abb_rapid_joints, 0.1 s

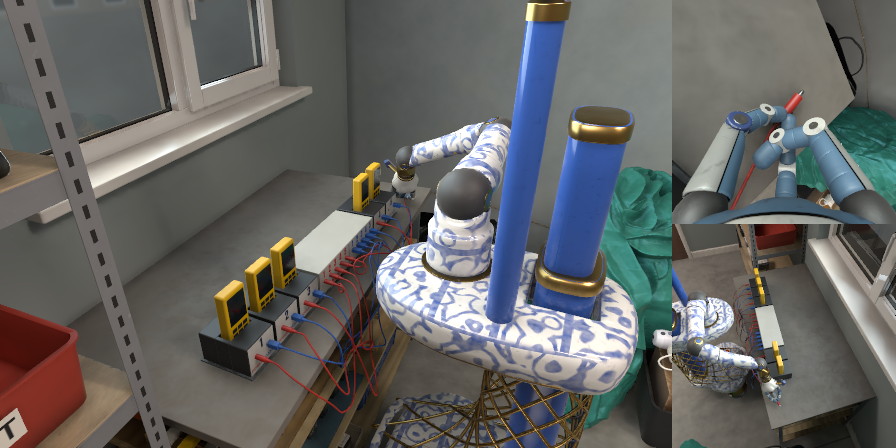R joints 96 82 64 88 58 -49 -24, 393 -577 781, 23 -56 -79, -84 -53 14, 7, tips 0 -5 143, -18 -10 95, -3 9 145. Torso joints 523. Base. Camera -128 922 1501, 42 -78 -47, -89 -46 -4
MoveAbsJ [96.3,82.1,64.0,88.0,58.3,-49.5,-23.7], vmax, fine, tool0;
g_MoveTo 7.2;
Set_thumb [0.0,-4.7,143.1];
Set_index [-18.0,-10.2,95.2];
Set_middle [-3.1,8.8,145.4];
Set_torso [523.1];
Set_base [0.0,0.0,0.0];

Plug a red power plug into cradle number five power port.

MoveAbsJ [97.1,79.8,64.8,88.8,61.0,-49.6,-25.2], vmax, fine, tool0;
g_MoveTo 9.3;
Set_thumb [0.0,6.4,135.6];
Set_index [-17.9,-9.9,95.6];
Set_middle [4.6,-9.6,136.0];
